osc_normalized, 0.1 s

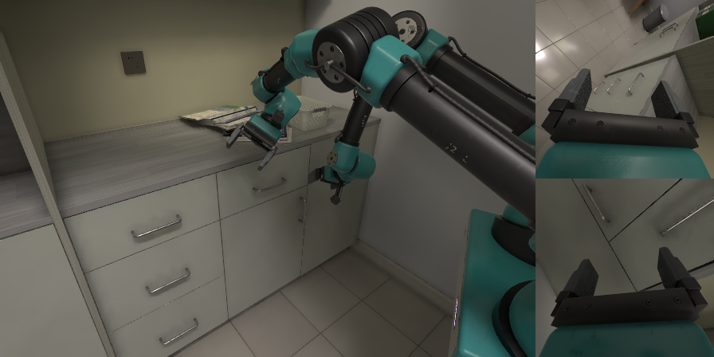R 609 -290 743, 72 -26 -64, 59 71 38, 94. L 698 52 953, 11 84 -53, 84 21 51, 94. Camera 245 636 1269, 48 -74 -47, -83 -55 1

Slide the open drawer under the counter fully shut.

done
